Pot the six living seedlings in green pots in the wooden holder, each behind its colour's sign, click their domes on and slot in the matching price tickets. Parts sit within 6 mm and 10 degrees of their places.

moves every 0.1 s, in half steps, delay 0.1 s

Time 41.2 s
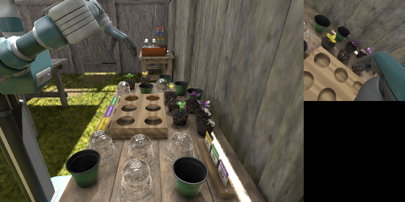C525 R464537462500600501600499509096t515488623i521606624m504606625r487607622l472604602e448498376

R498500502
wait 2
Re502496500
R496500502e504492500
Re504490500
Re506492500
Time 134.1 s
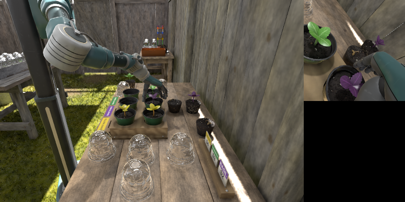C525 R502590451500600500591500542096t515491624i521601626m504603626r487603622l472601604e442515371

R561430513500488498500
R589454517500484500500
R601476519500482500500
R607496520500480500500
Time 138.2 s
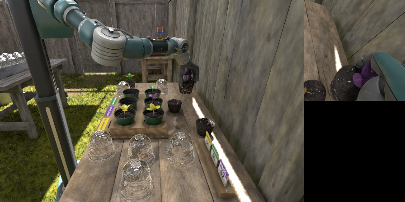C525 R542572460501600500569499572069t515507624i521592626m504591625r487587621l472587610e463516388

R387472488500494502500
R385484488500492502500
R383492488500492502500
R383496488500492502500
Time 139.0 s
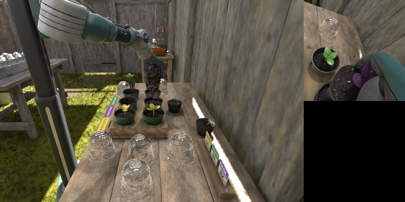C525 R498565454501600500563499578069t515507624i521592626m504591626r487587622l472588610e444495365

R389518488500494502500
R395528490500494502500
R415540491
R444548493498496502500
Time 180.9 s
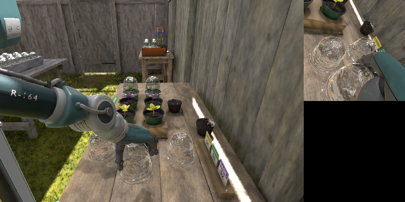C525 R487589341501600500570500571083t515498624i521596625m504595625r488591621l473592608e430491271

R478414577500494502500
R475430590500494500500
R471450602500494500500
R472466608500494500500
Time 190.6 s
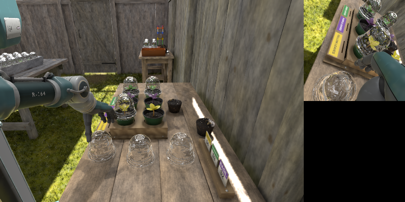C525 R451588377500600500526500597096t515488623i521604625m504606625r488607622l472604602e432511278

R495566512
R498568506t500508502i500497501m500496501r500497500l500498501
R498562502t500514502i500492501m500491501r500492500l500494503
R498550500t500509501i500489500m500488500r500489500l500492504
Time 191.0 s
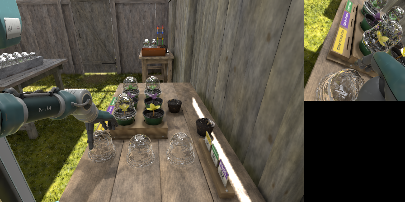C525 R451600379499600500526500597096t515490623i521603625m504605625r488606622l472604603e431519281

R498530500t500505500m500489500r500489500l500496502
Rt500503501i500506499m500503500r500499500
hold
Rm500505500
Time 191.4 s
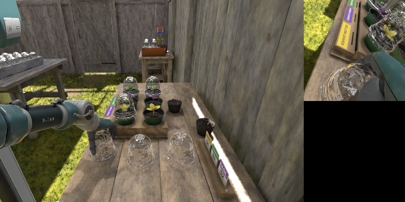C525 R450606379500600500526500597086t515496624i521597626m504596625r488594622l472597606e430522283

Rt500502500i500499500
hold
hold
Rt501504501i500502500m500499500
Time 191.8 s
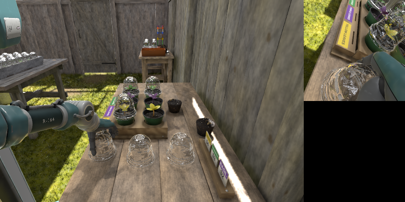C525 R450606379500600500526500597090t514496624i521600626m504601625r488597622l472597606e430522283

hold
R498482500
R498446502
R498412506i500499500m500499500r500499500l500499501
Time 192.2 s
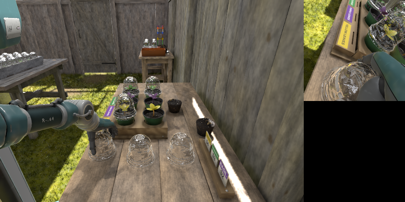C525 R450604379500600500526500597088t515498625i521603625m504600625r488597622l472597606e430522283

R499392510t500502500e519446479
R499384516500502500500e521450485
R503382526r500499500e524462495
R504388538500504500500e527484509
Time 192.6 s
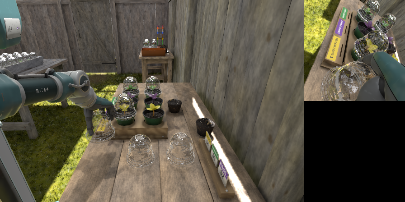C525 R451583381500600500527500596087t515499625i521601625m504600625r488597622l472596606e433513279

R507394550498506500500t500502500i500499501m500498500r500499500
R511404563498508500500
R516416579500510500500
R521434593500512500500
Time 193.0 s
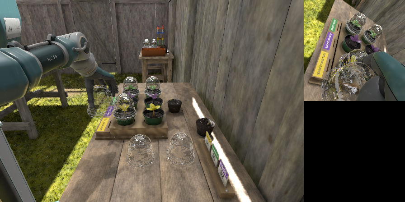C525 R454562391500600500531500595087t515498624i521602625m504599625r488596622l472596606e440514284

R524452603500514500500
R526468609500516500500
R526484613500516500500
R526494615500516500500
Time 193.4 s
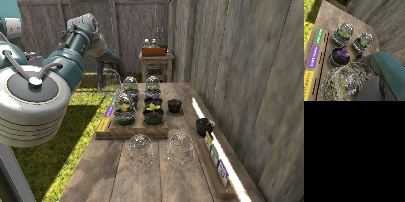C525 R459553412500600500541500591087t515498624i521602626m504599625r488596622l472596606e453528308

R526504615500516498500
R526512613500516498500
R526524613500514498500
R524540603502514500500
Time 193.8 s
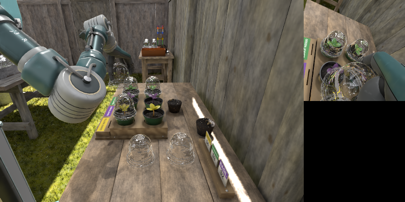C525 R464554435500600499551501586087t515498624i521602626m504598625r488596622l472596606e459535334

R521558589502512500500
R513570563502510500500e484518545
R508572536
R503556514
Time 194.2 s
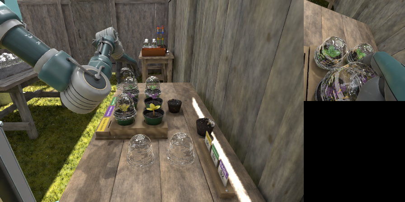C525 R468566452499600499557501582087t515499624i521602626m504598625r488596622l472596606e457539350

hold
R498508500
R498500500
hold
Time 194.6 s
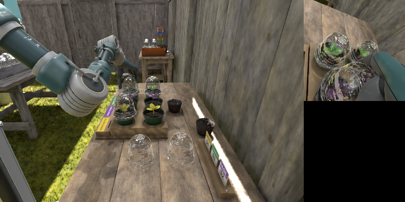C525 R469571452500600500557500582087t515498624i521602626m504598625r488596622l472596606e455541350

R498502500502500498500
R496520492508500494500
R491540482515502489500
R489548477519502487500
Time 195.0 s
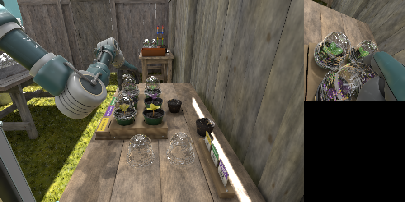C525 R469574452502600503557496582088t515498624i521602625m504599625r488596622l472596606e454542349

R489544479519500489500
R491536488512500493500
R496528498
R503516512
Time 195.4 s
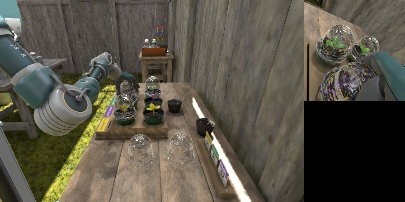C525 R467582448509599514557483581088t515497624i521602625m504599625r488596622l472596606e447547338

R509506518496500502500
R509504518490498507500
R509506514485500511500
R507510512483500511500t499506501i501500500
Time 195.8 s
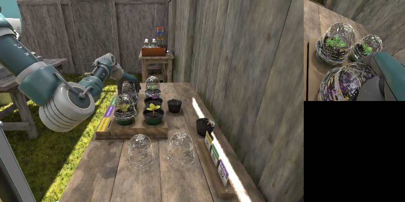C525 R469584451506599510557489581089t516496624i521601626m504598625r488596622l472596606e448547342

R505514512483500511500
R502520506488500507500i500499500
R500526502t500508501
R500536498e496502496
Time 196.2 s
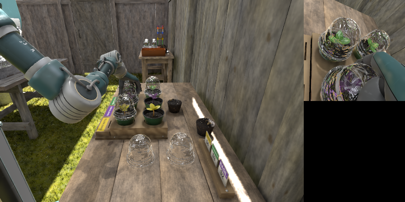C525 R469586451499600500558501582091t515493623i521600626m504598625r488596622l472596606e451544348

R500546500500500500500
R502552502
R504558502
R506556502
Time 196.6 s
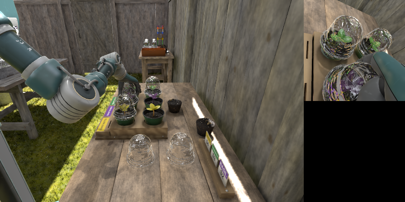C525 R468587451499600500557500582091t515494623i521600626m503600625r488596622l472596606e451544348

hold
hold
hold
R504504506500500500500
hold
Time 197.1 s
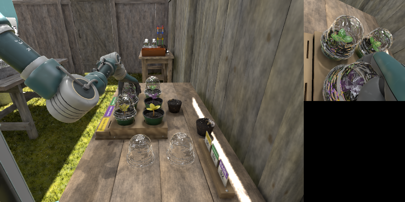C525 R468587451498600500557501582091t515494623i521601626m503600625r488596622l472596606e451544349

hold
hold
hold
Rt500507501
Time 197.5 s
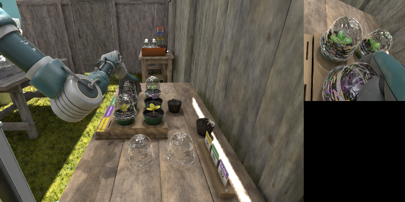C525 R469586452498600499557502582091t515494623i521600626m504600625r488596622l472596606e451544349

R502498502t500508501
R502470502m500498500
R502450504m500497500
R498442502
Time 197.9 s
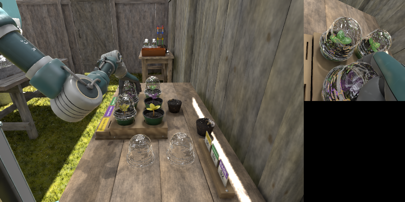C525 R469585452498600499557502582090t516496624i521600626m504600625r488595622l472596606e452544349

R494458498
R496478498
hold
hold
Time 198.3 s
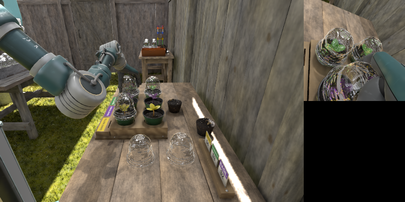C525 R469576452498600500557501582089t516496624i521601625m504601625r488596622l472596606e454542349

hold
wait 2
R494500500
R494502498
hold
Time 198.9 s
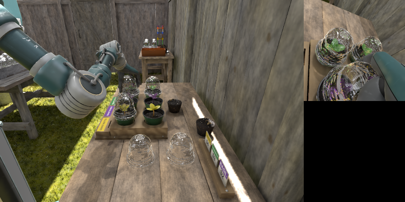C525 R469576452498600500557501582089t516496624i521601625m504601625r488596622l472596606e454542349

hold
hold
R494514496506500494500
R487528491511500489500
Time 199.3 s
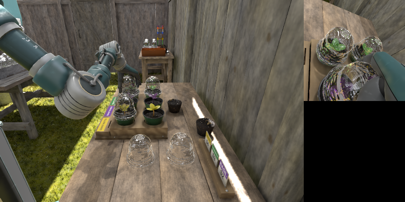C525 R469576452498600500557501582089t516496624i521601625m504601625r488596622l472596606e454542349

R483536485515500487500t499505501m500497500
R485532487513500489500
R490528493510500491500e483510475
R496526500
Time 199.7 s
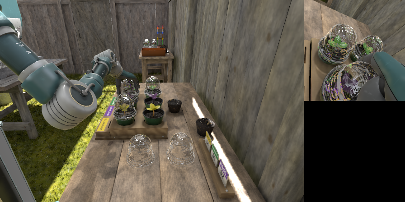C525 R467582449506599509557490582090t515496624i521601625m504601625r488596622l472596606e448546342

R504518508500500500500t500504501
R509510516496500502500
R509504516490500507500
R507506514485500511500
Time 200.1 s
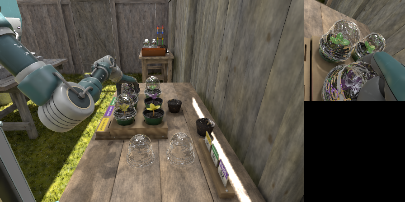C525 R468586450507599510556488582090t515496624i521601626m504600625r488596622l472596606e448546342

R507512512481500513500t501506501
R505516512481500513500
R502524504
R500530500
